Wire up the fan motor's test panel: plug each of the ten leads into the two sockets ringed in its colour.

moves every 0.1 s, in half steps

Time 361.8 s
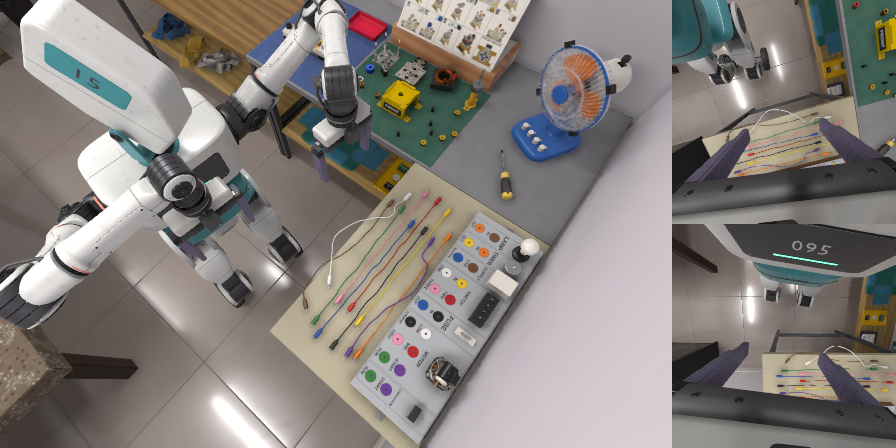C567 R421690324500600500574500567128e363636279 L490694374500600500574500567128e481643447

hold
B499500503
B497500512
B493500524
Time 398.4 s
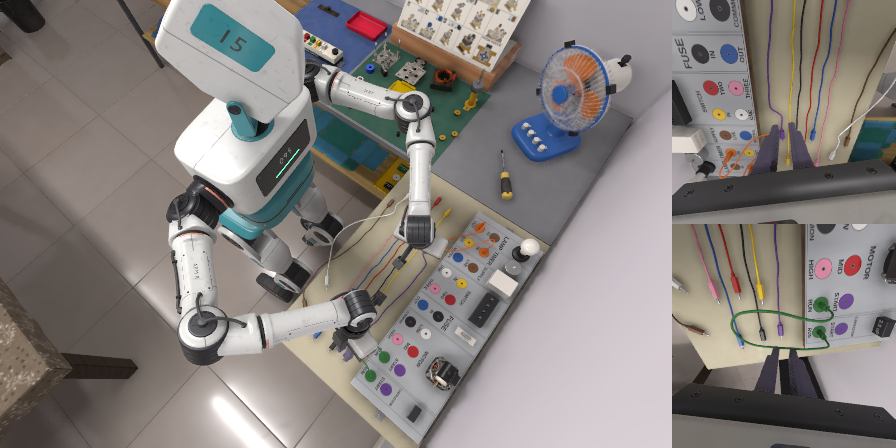C567 R487752263482594472561488421018e427665266 L546752339521595522416506554018e534678398

R503548506486480539500 L566524567539510481500
R503546503486482536500 L555532553536510484500
R501540499489486530500 L534542534529508486500
R500532500491488522500 L518546516521506489500
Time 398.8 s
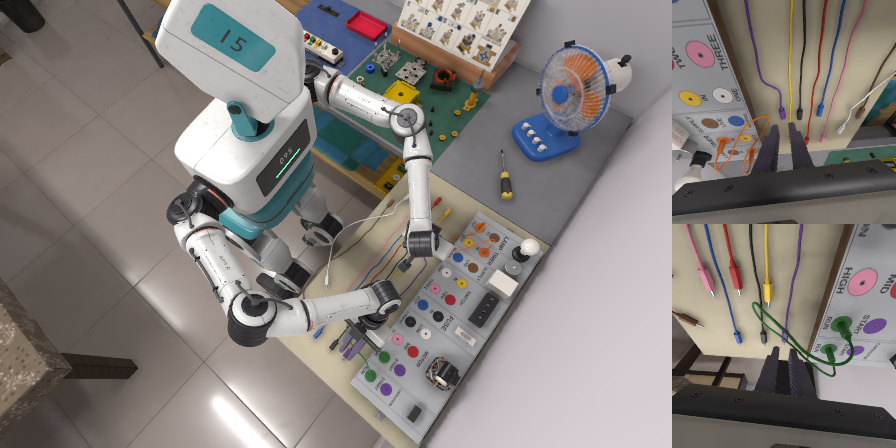C567 R488762264463584460572499430018e446671274 L557760349533584543420501560018e531682393

R500522500495494512500 L504536504511504494500
R500512500499498504500 L500522500506500497500
R500504500 L500512500501500499500
hold
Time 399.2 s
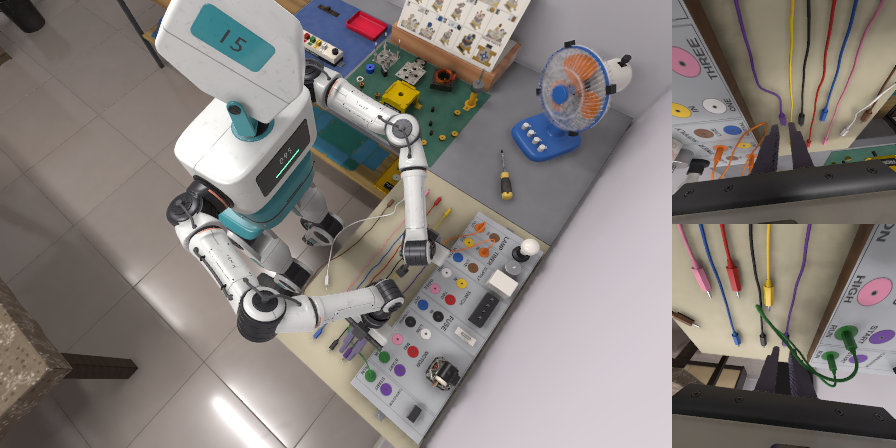C567 R487764264461582458573500432018e449674277 L557764349535582546421500561018e528686389

hold
hold
R504498504500496500500 L500498500499498501500
R509496508500494500500 L500498500497498503500
R509498511500494500500 L501498501496498502500
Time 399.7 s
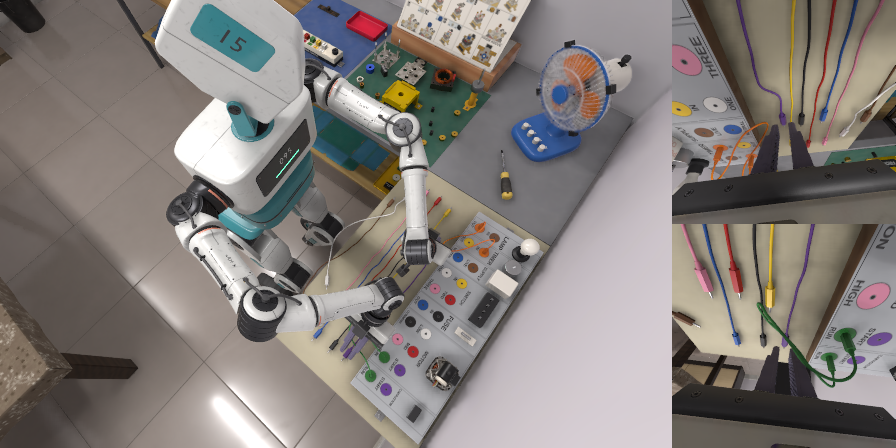C567 R488764265462582457575500434018e450674277 L557764349534583545420500560018e529686390

R506504508500496500500 L500500500
L500500500499500501500
hold
L500500500
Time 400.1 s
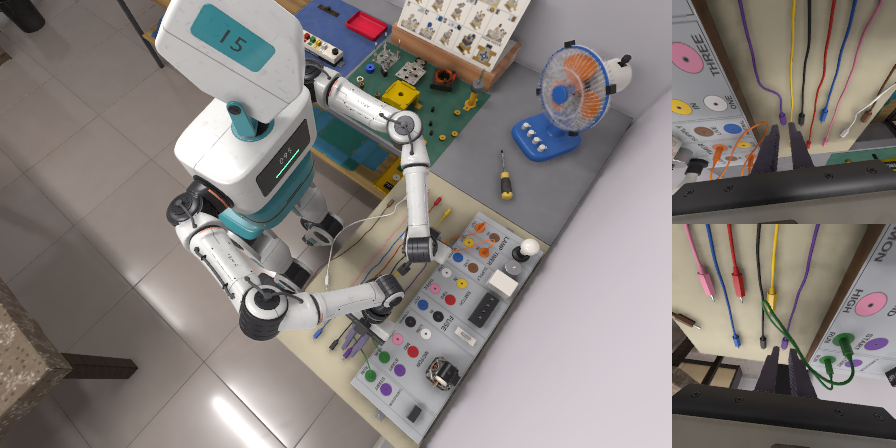C567 R489764266462582457576500435018e450674277 L557764349533584544420500560018e530685391

hold
L500502500
R499508499 L501510501
R498518496 L503518503
R497524494 L504524504
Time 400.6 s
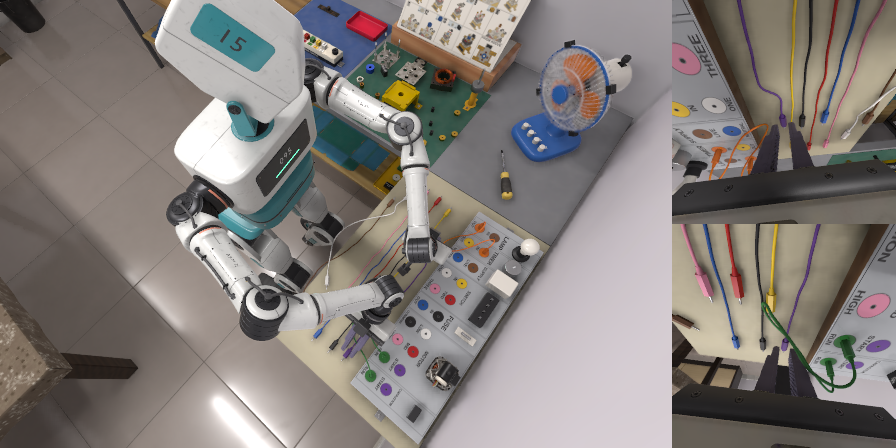C567 R489766266462582457576500435018e450675277 L557766349533584544420500560018e530687391

R496524496 L503526506
R497522497500502497500 L502522504
R499516499 L501516501
R500508500500500500500 L500510500
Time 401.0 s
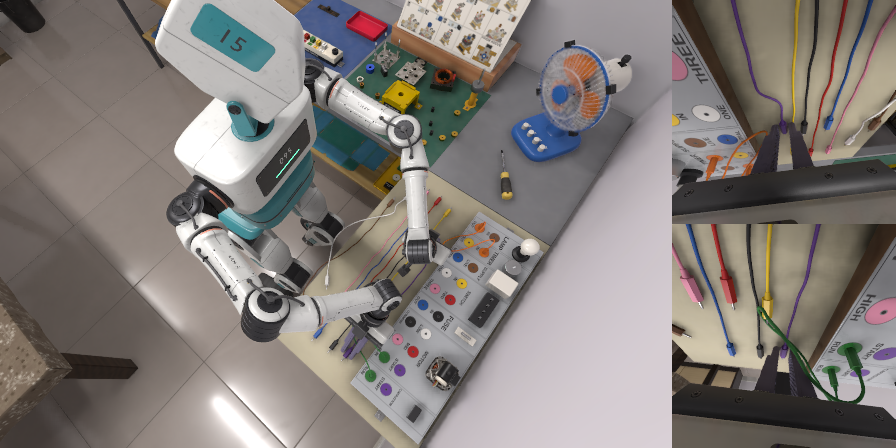C567 R488770265463582457575499434018e450677277 L558770350533584544420500560018e529689391

R500504500
hold
hold
R500500500500500500482 L500502500500500500482
hold
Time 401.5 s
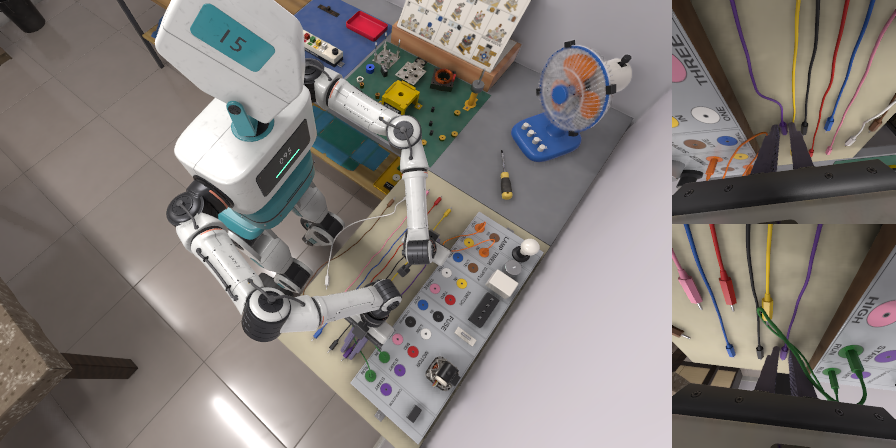C567 R488771265463582457575500434018e451678277 L558771350533583544420500560018e529689391

hold
hold
hold
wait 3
R499490501508500494500 L500494500492500506500
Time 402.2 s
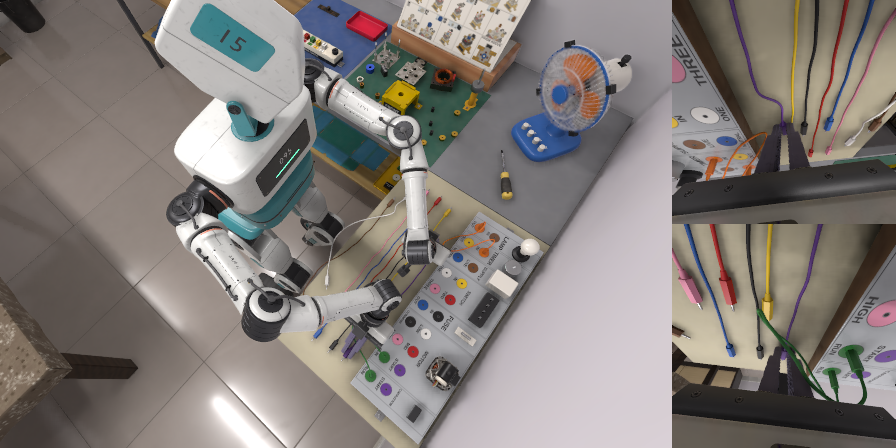C567 R488771265463582457575500434012e451678277 L558771350533583544420500560012e529689391

R495482506515500487500 L497484503484500512500
R478480521520500481500 L486478512478500515500
R459482536523500481500 L471480522475500518500
R443484551526500481500 L459486530473500521500
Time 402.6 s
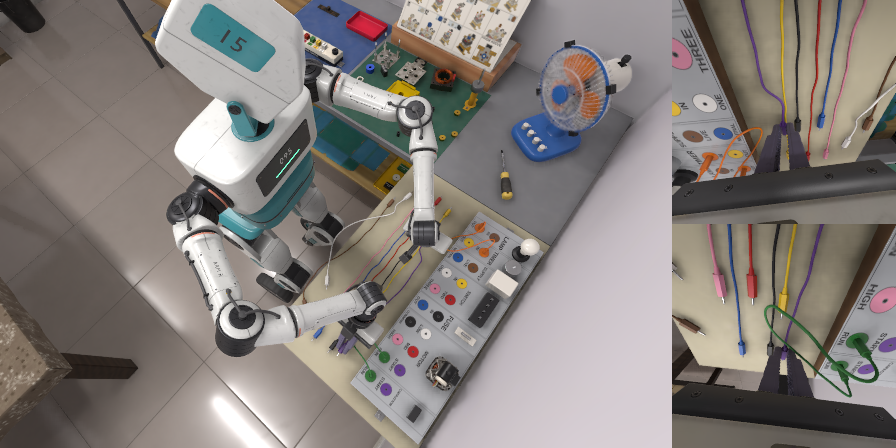C567 R483767269474591468576499435012e437672269 L555767353524592531420501560012e537684404

R437486559526502481500e396480459 L453484533474498519500
R445470550520502481500 L456456524478498515500
R460450531513504482500 L461424504481500512500
R486438509512506478500 L459420468479500511500
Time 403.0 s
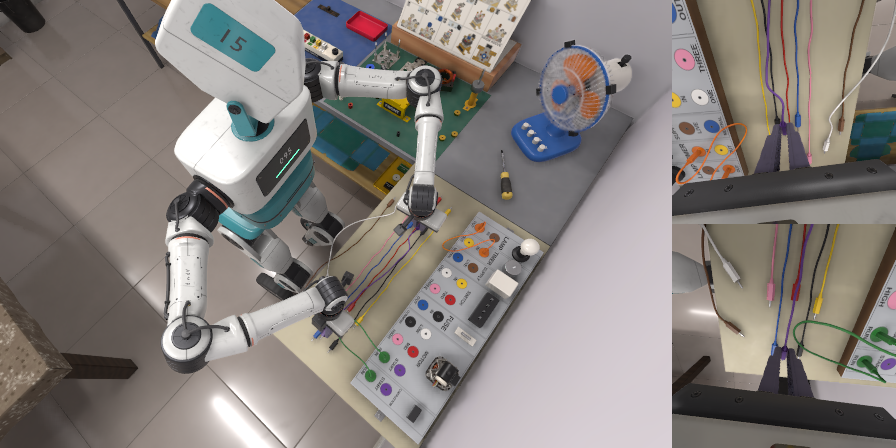C567 R472760279489598483575497434012e415668262 L545757357513598513420503560012e543679422

R510438493512506475500 L455436434475500510500
R529448478512506473500 L450456413472500510500
R541456470511506470500 L446472405471500508500
R548462465510504468500 L444480402469502507500e493502469
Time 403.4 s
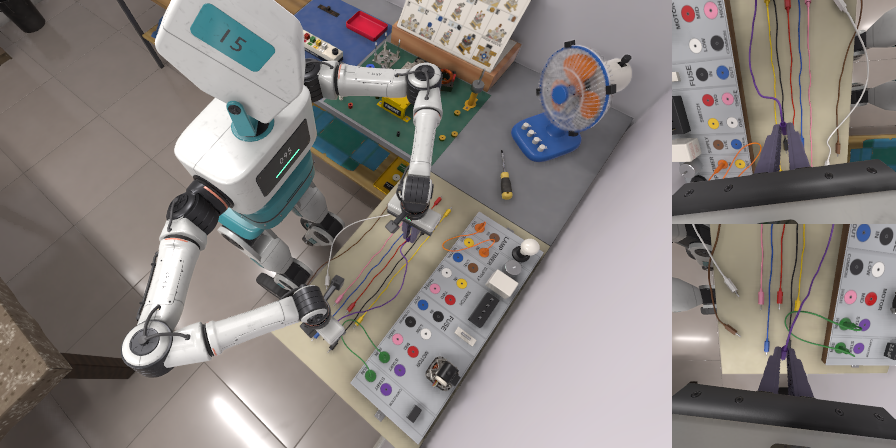C567 R477748276509599492570488429012e400669260 L534747340506600493419509559012e542677419

R549466461509504467500 L443482399466502504500e493504472
R549466461506502464500 L448482397465504503500e492508468
R548468460504500463500 L449484396465506500500
R548472460501500463500 L452484396463508499500
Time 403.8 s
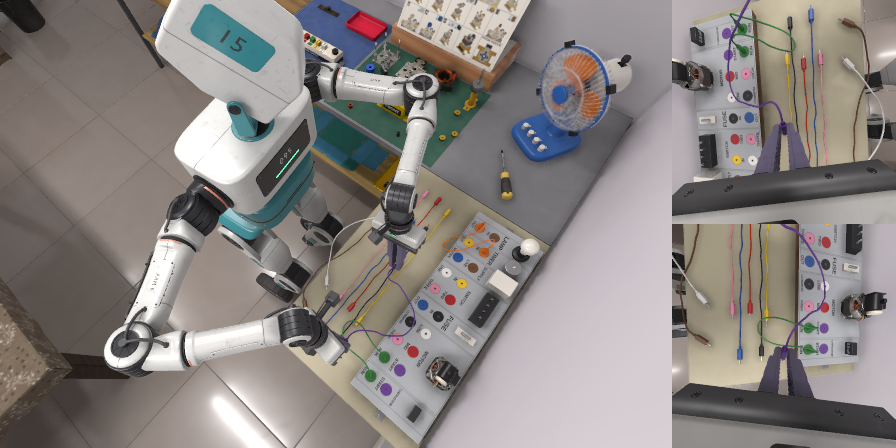C567 R488741267534594496564474428012e390672260 L522743318503595468421522557012e540678412

R548476460500500462500 L453484394462508497500
R549484458500500459500 L459484394462506495500
R549492455498500458500e469522504 L464486391460506493500
R549498455500502459500e478516504 L473488388460504493500
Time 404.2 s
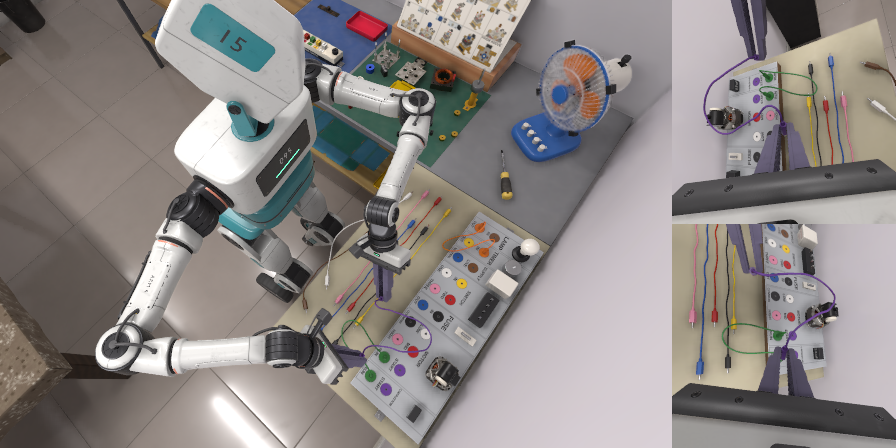C567 R499737258560580496553456428012e383677261 L513739294504582443425540553012e537683403

R549502455501506460500 L484488387460500496500
R545510457507512463500 L500488388463492502500
R539518460516518468500 L514490390466488510500
R533530468526524475500 L530498400473482521500
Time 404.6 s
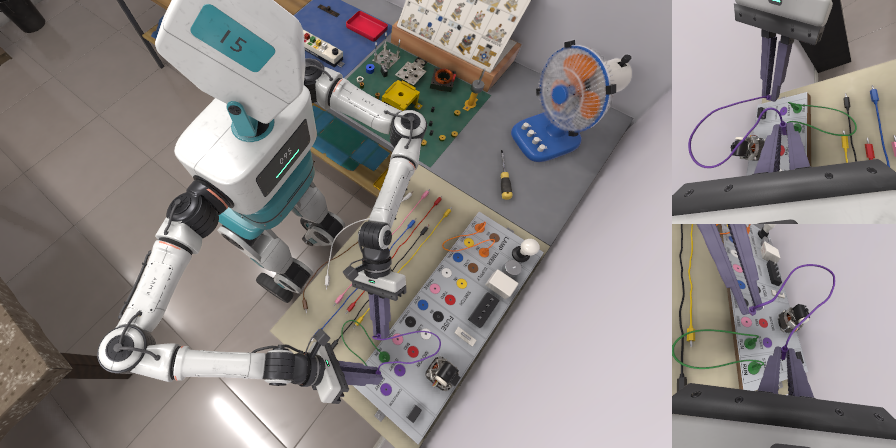C567 R508739248579561494533448421012e382681261 L511737270505565424422550537012e531691393

R523540475533526479500 L545510416479478529500
R515542481538528486500 L546528441483474536500
R509538484541528491500 L540542463489474539500
R507534487541528497500 L532552480493474540500
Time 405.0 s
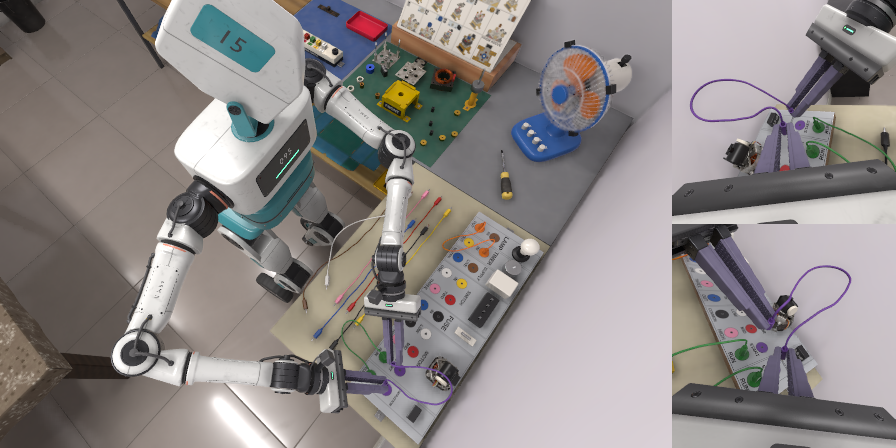C567 R512748244584553492510470405012e386685260 L519742256503556417406531517012e524701387

R504534487541526500500 L525556488497474541500
R502532489537524501500 L518554492500476538500
R502530491531520504500 L513550498503480532500
R500522494517512505500 L507538501504488520500
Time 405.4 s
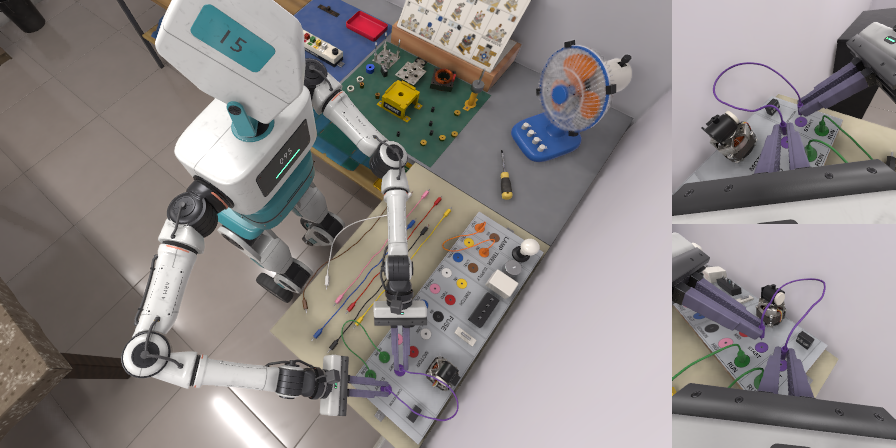C567 R513755241583556492492498400012e390687259 L523753254502557418400503500012e519709385

R500512497 L503524500
R501504499
R500502500 L500504500
hold
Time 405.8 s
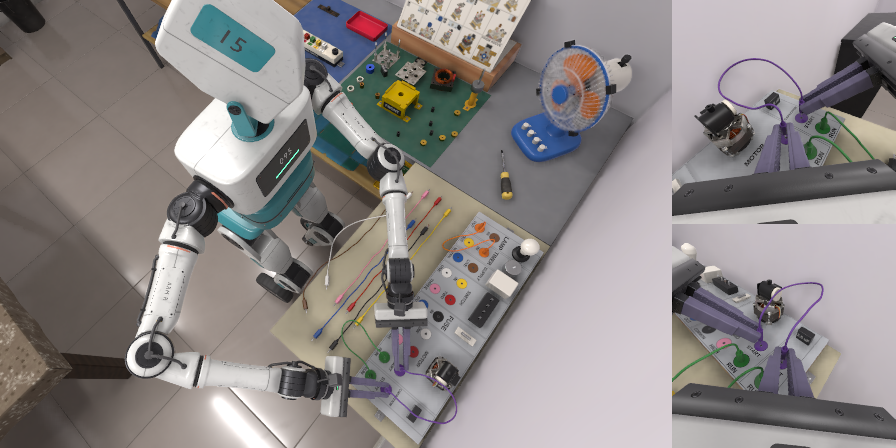C567 R513756241582557492491500400012e391687259 L524756254502557418400500498012e518710384

hold
hold
R501506501501500499500 L500504500499500501500
R501510501 L499510499
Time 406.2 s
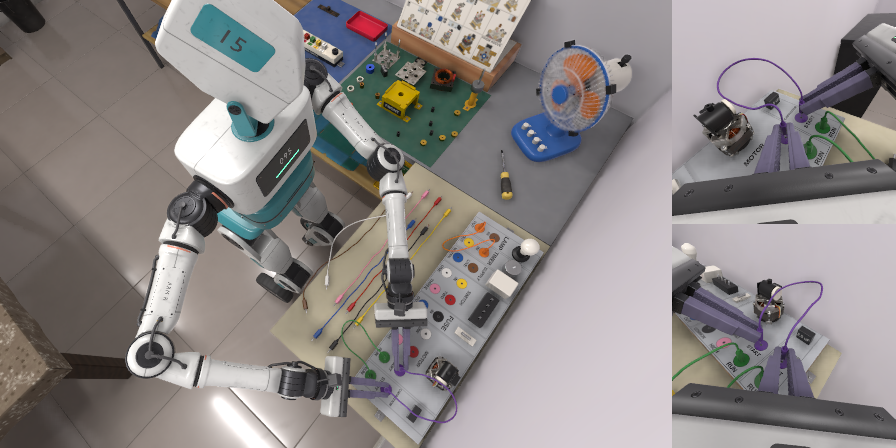C567 R513757241582557493491500400012e391687259 L524757254501557418400499498012e518710384

R501512501 L500512500497500500500
R500510500 L500510500
R500512500 L500512500
R500514500 L500514500
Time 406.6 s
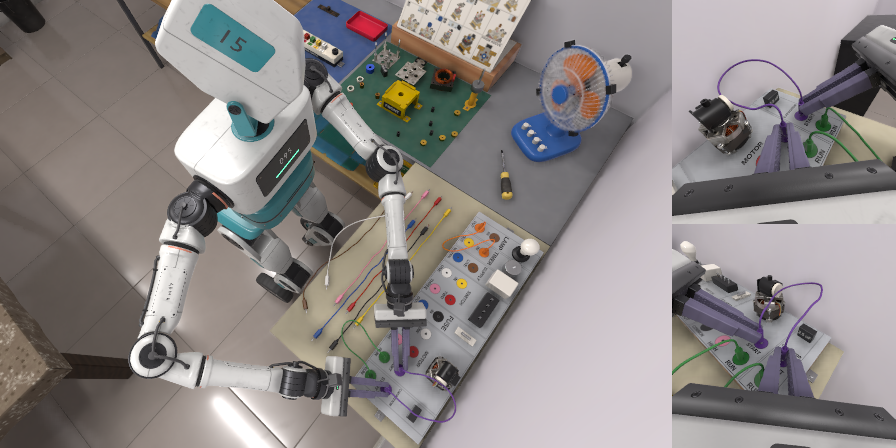C567 R513759241583556492491500400012e391688259 L524759254501556417400499498012e517712384

R497520500 L500518503503500500500
R497528500500498506500 L500528503507500501500
R494542500502498510500 L499542504
R493558502502500510500 L499558507510500501500
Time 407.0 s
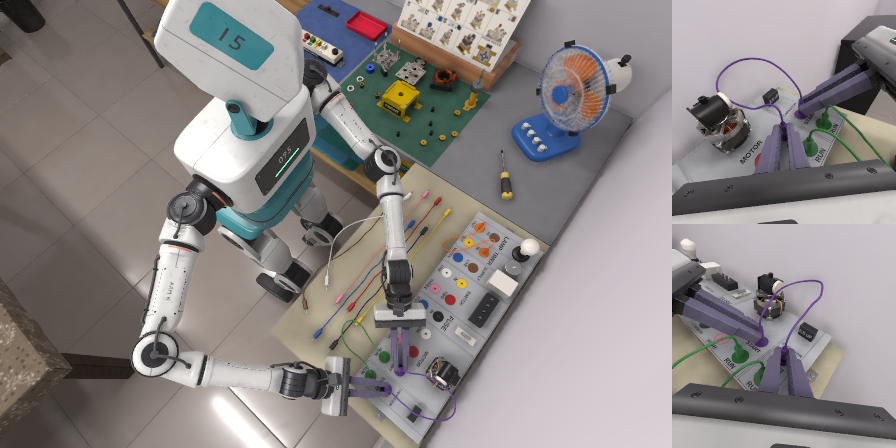C567 R513761241583555492491499400012e392690259 L524760254502555416400500498012e516713384

R492568500503500511500 L499568510514502502500
R489582500505500515500 L500582511
R489582500 L500582511519500503500
R492570500 L499572510
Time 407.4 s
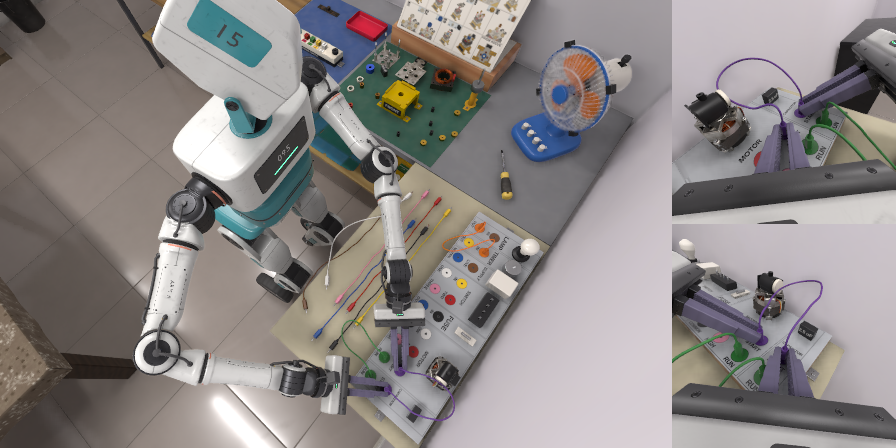C567 R513762241584554491490499400012e393691259 L524762254501553415400500498012e515714383

R493550502505498515500 L500550506517500502500
R497528500503498511500 L500528503513500504500
R500512500505498507500e504488498 L501512501510500504500
R500500500e500492500 L500500500506500503500
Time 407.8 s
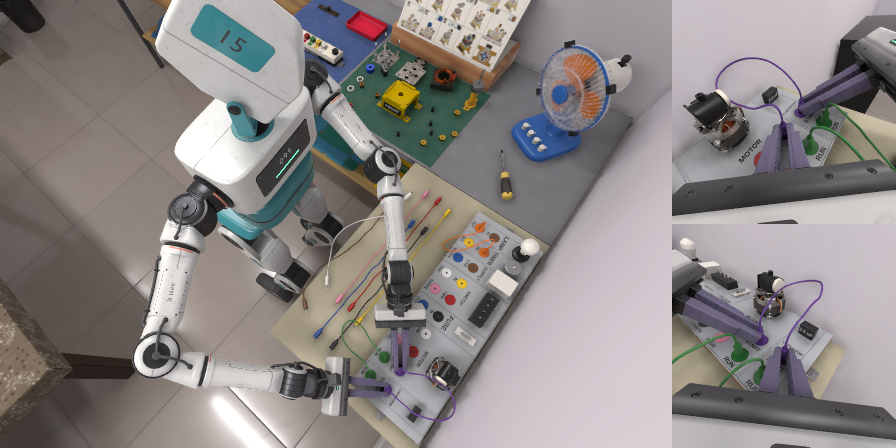C567 R514762241583555493491500400012e392690259 L524762254501556417400499499012e516714384

R500498500e500494500 L500498500
R500498500500500500500
hold
hold
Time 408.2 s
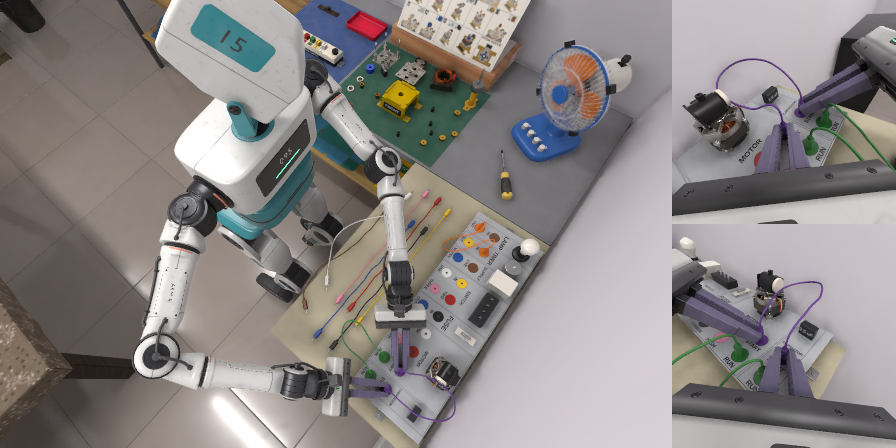C567 R514762241582556493491500400012e392690259 L524762254500556417400499498012e516713384

hold
hold
hold
hold
R500498500500500500510 L500498500499500499510
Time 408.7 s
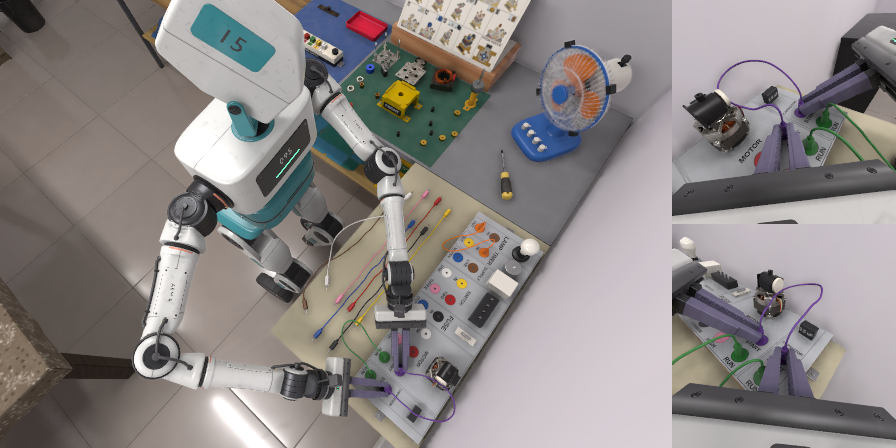C567 R514762241582556493491500400012e392690259 L524762254501557418400499498012e516713383

R500498500500500500506 L500498500499500499506
hold
hold
hold
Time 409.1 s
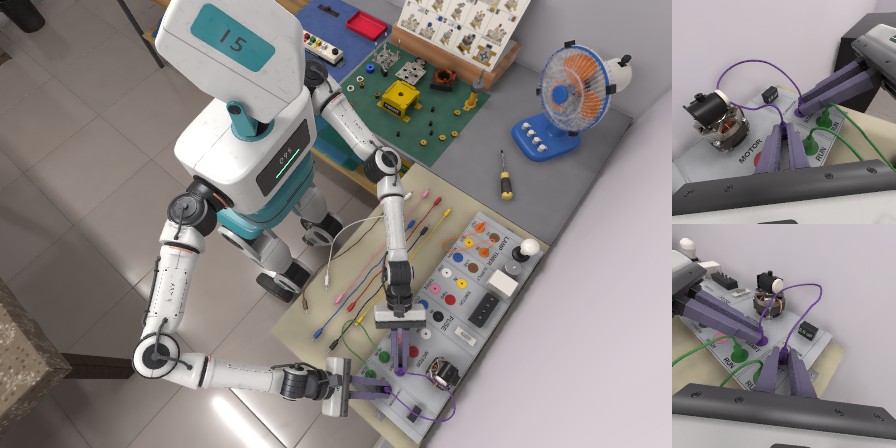C567 R514761241582556493491500400018e392690259 L524762254501556417400499499017e516713384

hold
hold
hold
R496498502 L499498507
R487492502 L499490516
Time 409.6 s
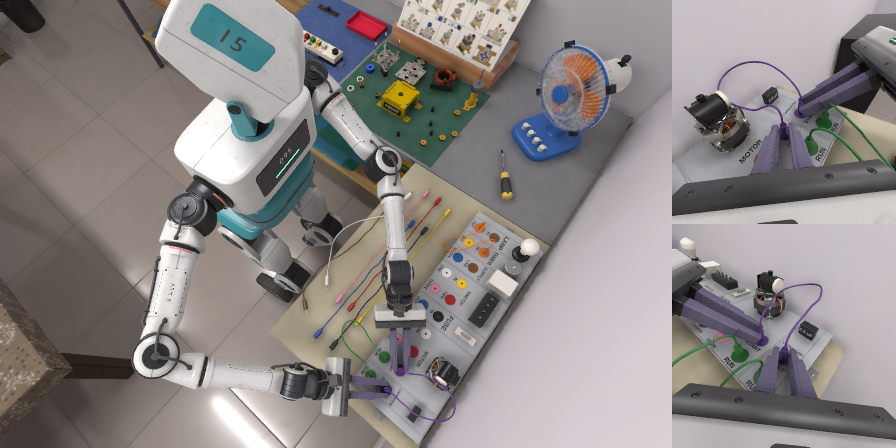C567 R513761241582556493491500400018e392689259 L524761254501556417400499498018e517713384

R476480502499498504500 L500476527504502498500
R466470504496496510500 L497460538510504498500
R465454506492492517500 L493444543518506495500e539448520
R471440505490488526500 L490430540526510489500
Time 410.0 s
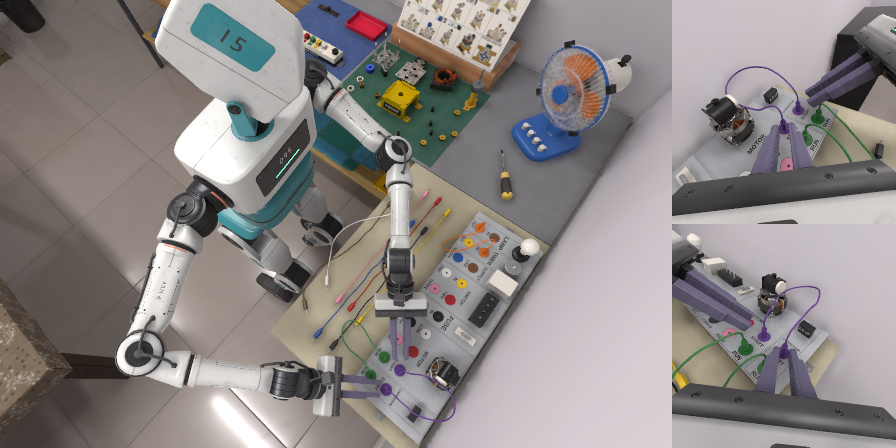C567 R507755242578562494495497400018e385685260 L523753262500562421400502501018e525707390

R472428510487484535500 L484438550535514486500
R468420517485480540500 L475462575540516486500
R459422527483478542500 L476486600543518485500
R444430538482478543500e511456502 L485504617545518487500
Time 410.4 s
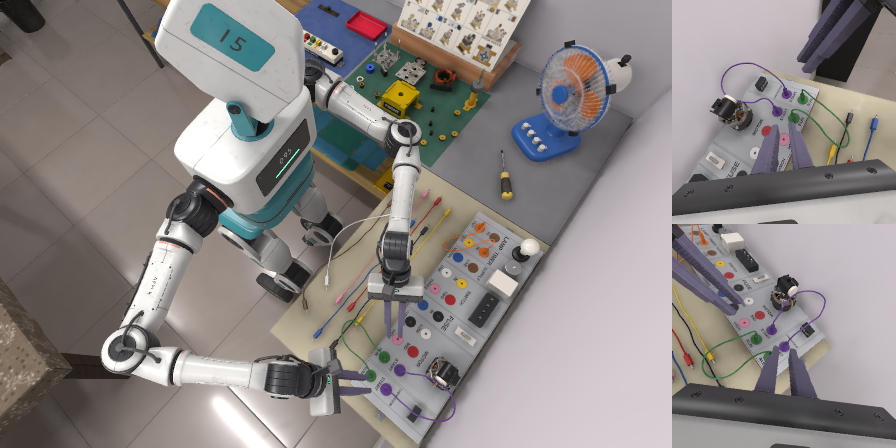C567 R499738246559580495511486402018e385678260 L519743277501581441402511514018e529692391

R435438547482478543500e516454504 L498514623546516485500
R434442554483478545500 L508518624545516484500
R437450559482478546500 L516516624546518485500
R440462562482480546500 L525516624546518485500
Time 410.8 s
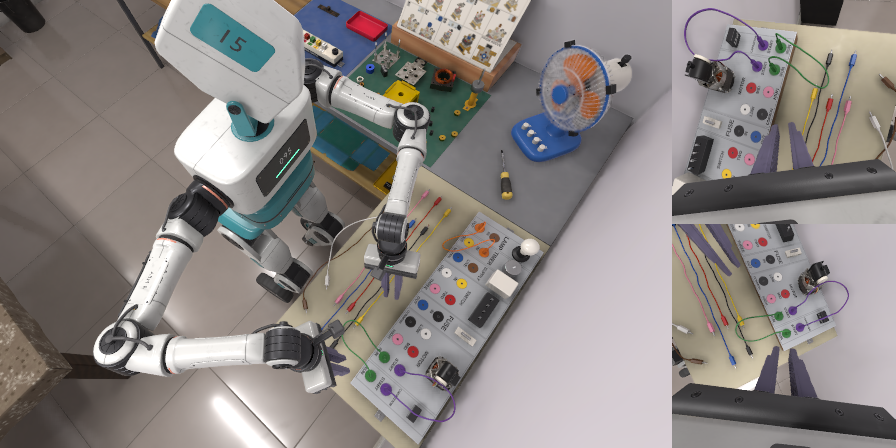C567 R485725257532594490532480407018e389669261 L520746304506595470406516530018e534685397

R443490562483480545500 L531516623546518485500
R449528562483478545500e555466505 L533518623546516485500
R456562557483478545500e572472507 L536516620546516485500
R464580548483480545500 L540516619545518484500
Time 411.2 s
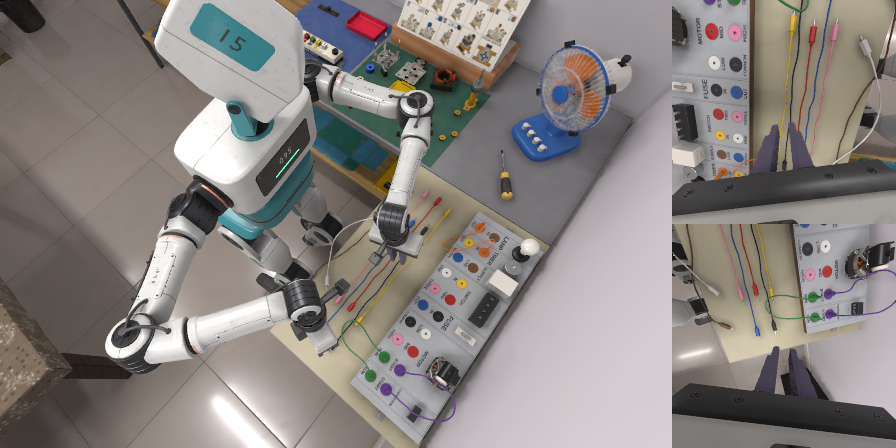C567 R474730269502598480552482417018e400661262 L528750330516599500412514546018e537680403

R469588542483480545500 L545516617545518484500
R476590538485480543500 L544518614545516484500
R481586529486482539500 L541520600543514485500e502488507
R487580520487482535500 L533526582539514487500e494478492
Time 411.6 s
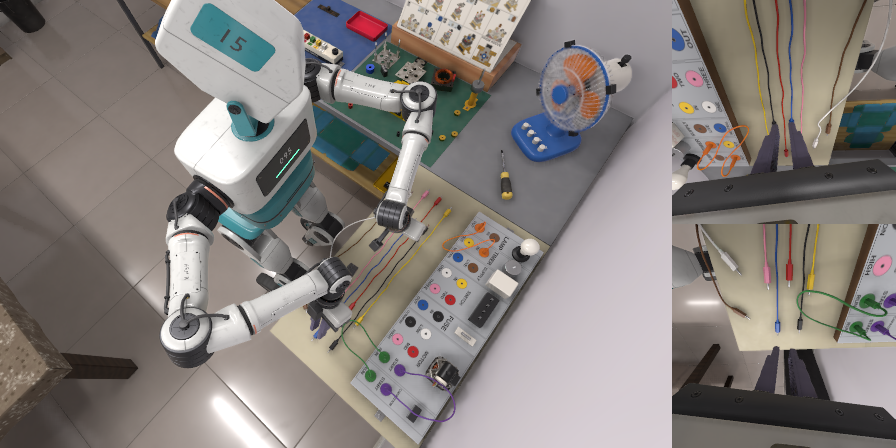C567 R469749277475591466568492427018e423663265 L537753354529591528420507560018e538678406

R492572514488484527500 L524534557532512489500
R496562510491488522500 L514544532524508492500
R499546504495492514500 L506544514515504495500
R500528500 L502532504508502497500
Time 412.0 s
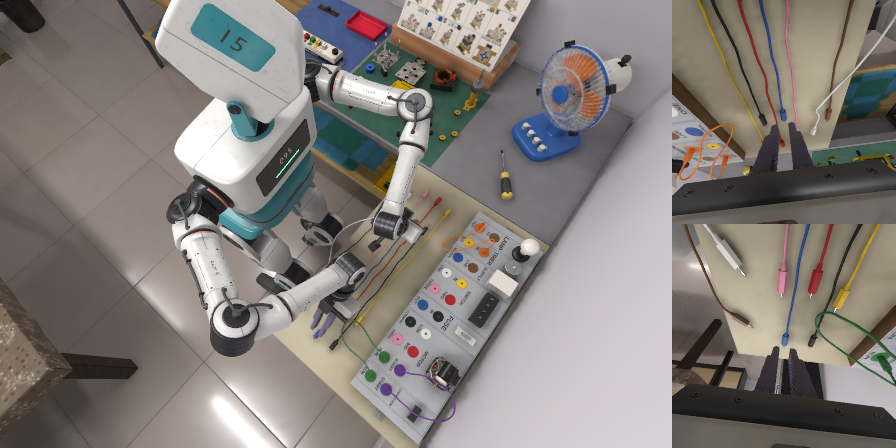C567 R467762280463582457575500434018e439670270 L541762363537583542425500566018e536680402

R500514500499500501500 L499516501
L499506499500502500500
hold
hold
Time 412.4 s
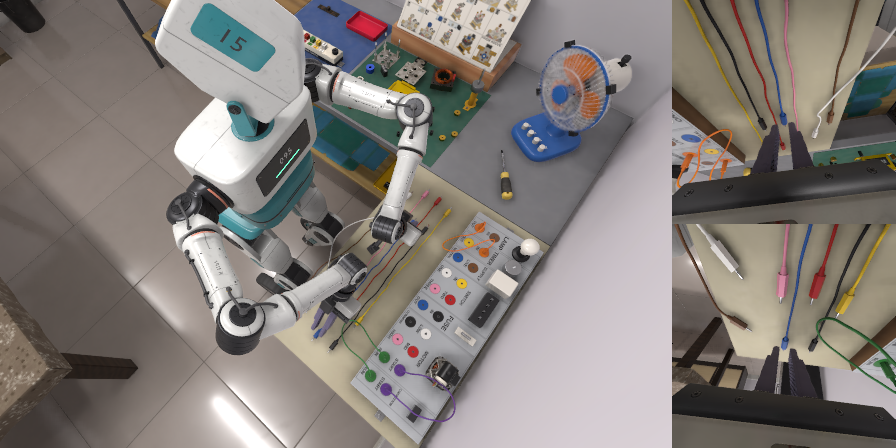C567 R467764280462582457575500434018e440672271 L541764363538582543426500567018e536681401

hold
R499508499 L500508503
R497518494 L502518504
R497524494 L504526504
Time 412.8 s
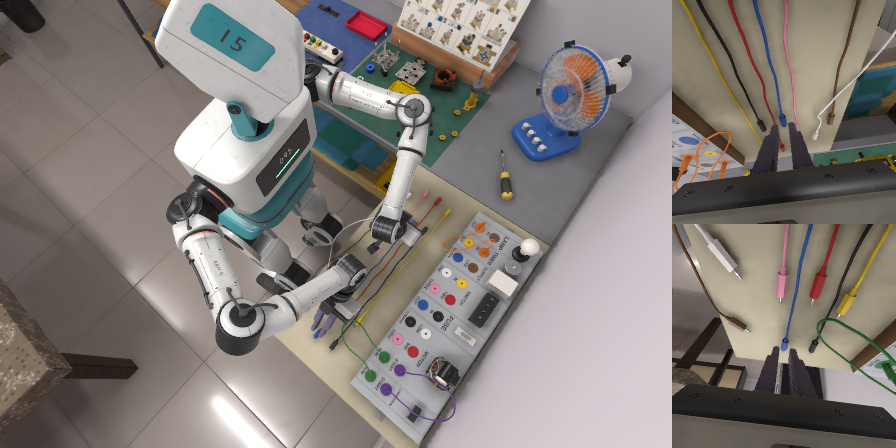C567 R467766279462582457575500434018e440673270 L541766363538582543426500567018e536682401

R496526496e503508500 L504526504
R497520497e506506503 L503520503
R500514500 L501514501
R500508500 L500510500
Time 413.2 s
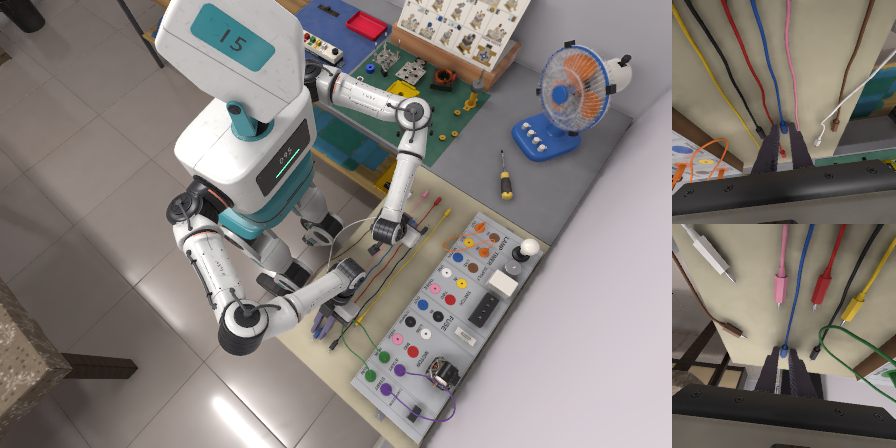C567 R467770279462582457575500434018e441674271 L542770364538582543426500567018e536685401

R500504500
R500502500
hold
R500500500500500500482 L500504500499498501482
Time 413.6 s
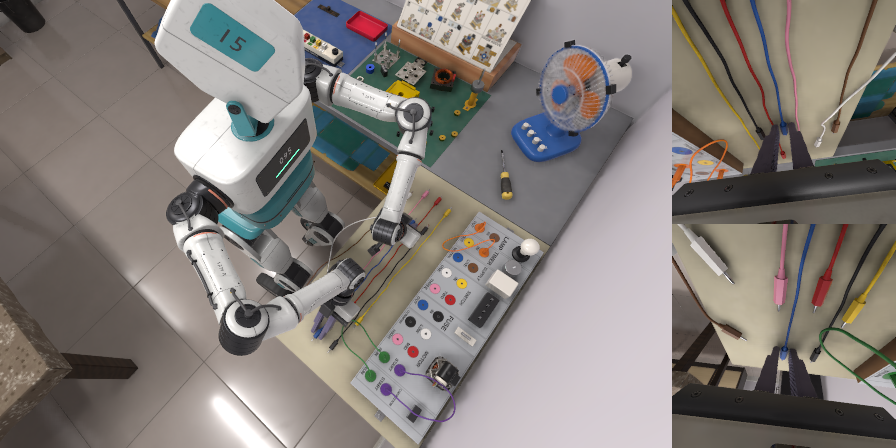C567 R467771279463582457575500434018e441675271 L542771364539582543425500567018e536685401

hold
hold
L500502500
hold
hold
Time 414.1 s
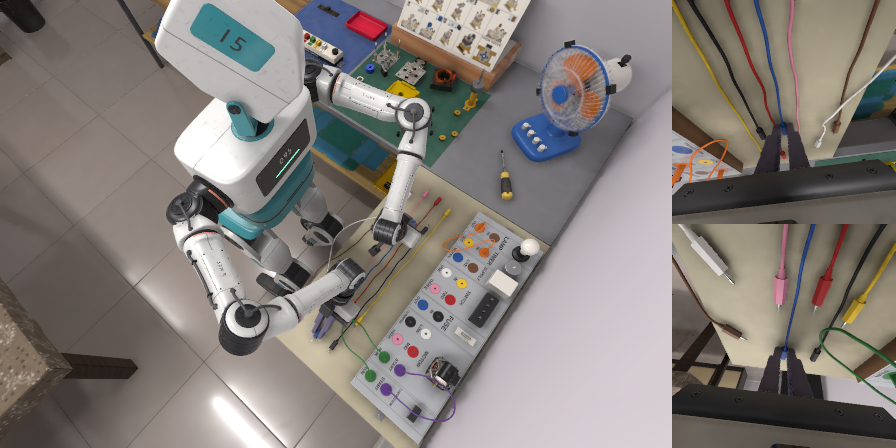C567 R467771279463582457575500434012e441675271 L542771364538582543425501566012e536685401

hold
hold
R500488500501500499500 L499496501
R501474501504500496500 L499486501497502503500
R504456504507500487500 L500472500487500505500
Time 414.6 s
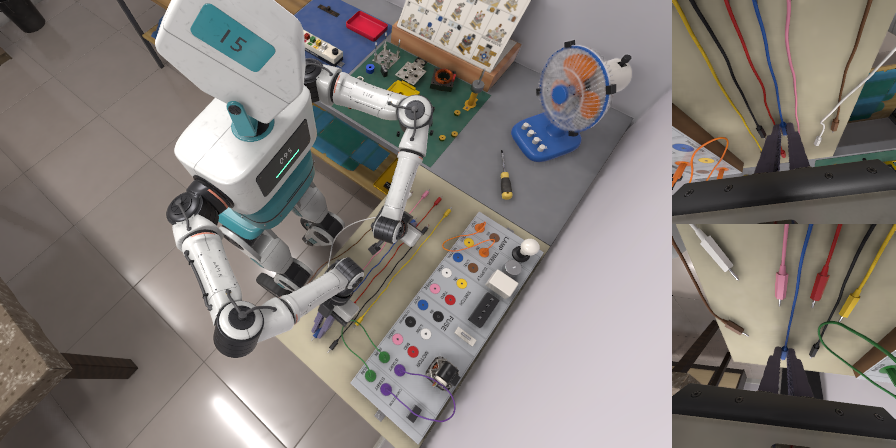C567 R467767279465584458576499434012e439673270 L542769364537583540425501567012e536684402

R510440509510502480500 L501458499476496505500
R522432523514502473500 L503448494468494508500
R537432540518502468500 L505444491462494511500
R553446554521500462500 L512446478458496513500
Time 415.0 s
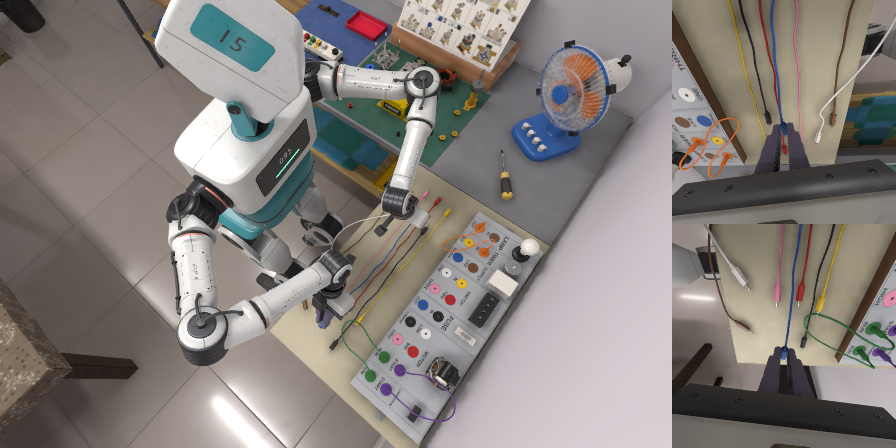C567 R473753285485594469573490433012e426665266 L543757362530594519422512562012e542677417

R565462565522500458500e466486493 L517450467455498513500
R572480566521498457500e479498494 L524458459452498510500
R579492562519494455500e481508491 L528466458451500509500
R584498547516492453500 L531480458451504506500
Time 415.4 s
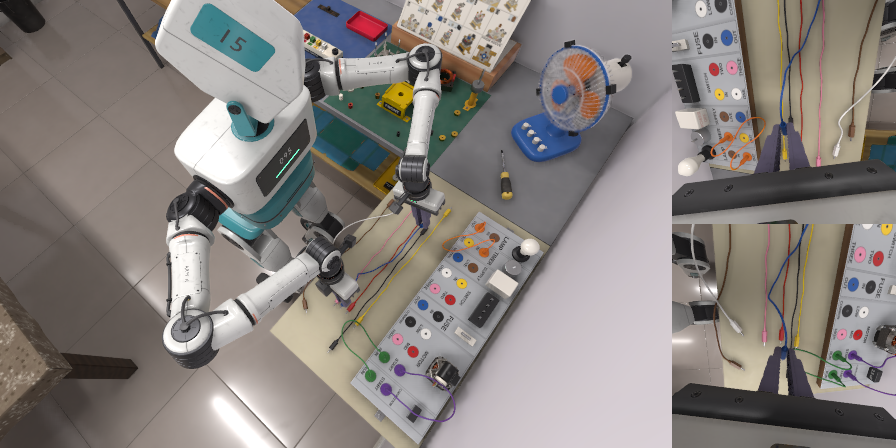C567 R490749299518597483570476433012e421664264 L548749353522596484421527554012e544676436

R589498533514490453500 L534490458451506503500
R590498526511490453500 L535496459449506499500
R589500522509492451500 L538500462450504498500
R589502522508494450500 L538504464450502498500
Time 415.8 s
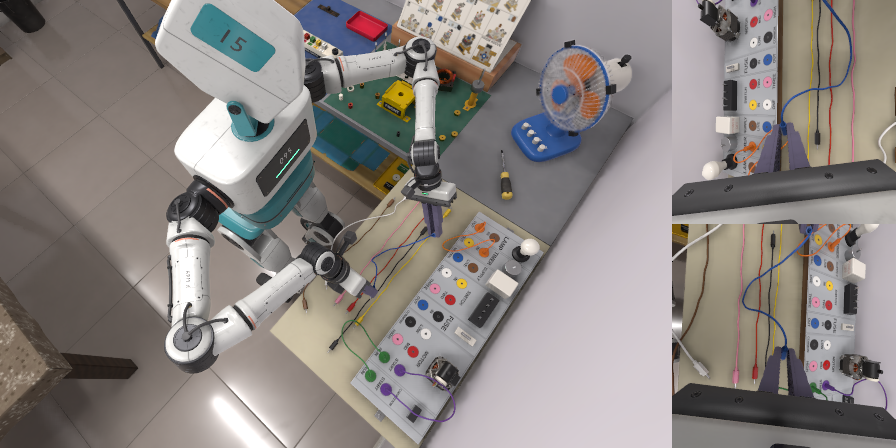C567 R509748304551585492562457434012e419671262 L556748344521584449422546544012e543684452

R589502519509496451500e501530493 L540504466450498498500e485538554
R590502512515504454500e507558495 L541504467452492505500
R586502503521510459500e505578494 L543504469455488513500
R577504490530516468500e500568497 L541506473463482523500e495522512
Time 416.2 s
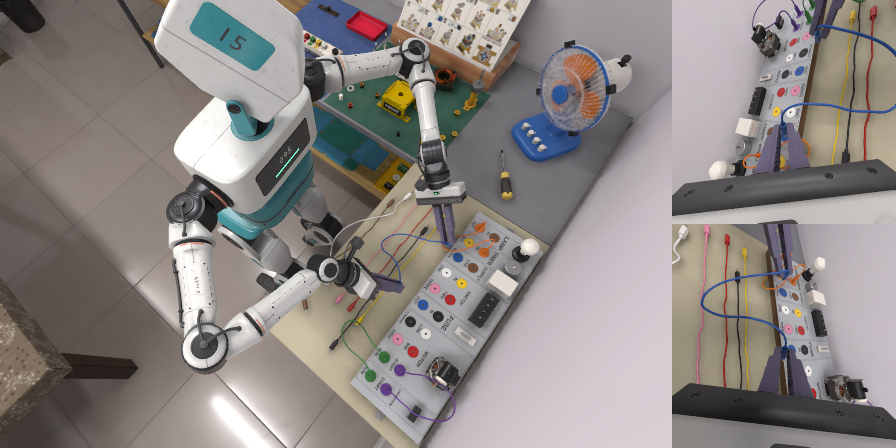C567 R528748307575566499544449426012e421683261 L565749337521564426417552521012e541692461

R569502482536520476500 L536506479469478531500e496534502
R557502474539522484500 L529506483476476535500e497532497
R547504470539522490500 L524510489480474536500e498520496
R534510472541524494500 L518514492483474539500e500518492
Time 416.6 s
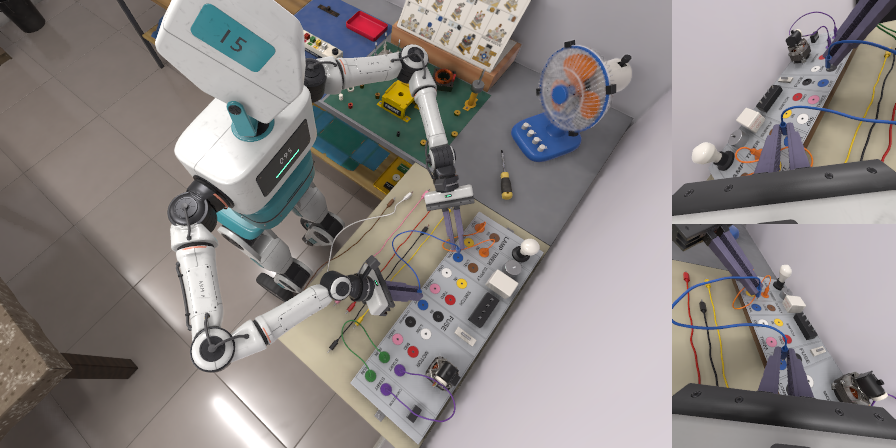C567 R540749301582557504525470408012e421692261 L571751334519555419404529496012e540697460

R524516476542524498500 L514518497488474540500
R518524481541524503500 L513520498493476540500
R511528485536522506500 L511520500497478536500
R504526493521512506500 L506518500499488521500
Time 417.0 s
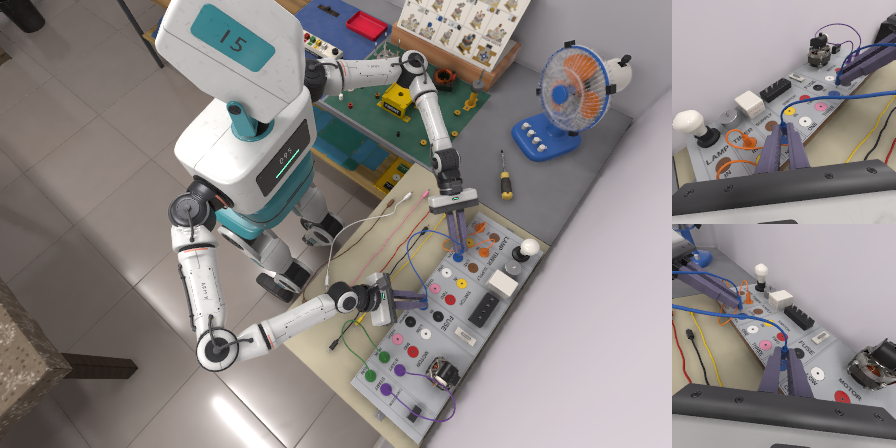C567 R543754297582557507509499400012e421698262 L574755334518557420402501479012e540700458

R500520497507504501500 L503512500
L500504500500500500500
hold
hold
